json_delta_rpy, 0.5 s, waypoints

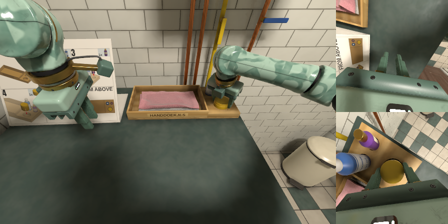R 601 -354 45, 18 -29 -94, -85 -52 0, 58. L 508 108 154, 11 -4 -99, -97 23 -11, 22. Base. Camera 226 -21 406, 70 -19 -69, -26 -97 0

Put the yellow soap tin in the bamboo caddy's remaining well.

{"right": {"position": {"x": -1.4, "y": 0.4, "z": 23.4}, "rotation": {"roll": -0.2, "pitch": 0.3, "yaw": 0.2}, "grip": 0.68}, "left": {"position": {"x": 0.4, "y": 0.0, "z": -0.4}, "rotation": {"roll": 0.1, "pitch": -0.2, "yaw": 0.0}}}
